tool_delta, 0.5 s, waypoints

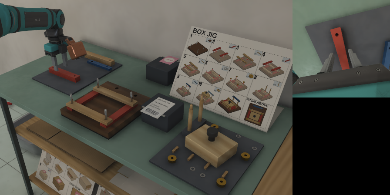R -401 672 1323, 0 100 0, 57 0 82, 45. Base. Camera 730, 0 54 84, 100 1 0

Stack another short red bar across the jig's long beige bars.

R499500525 B500500500
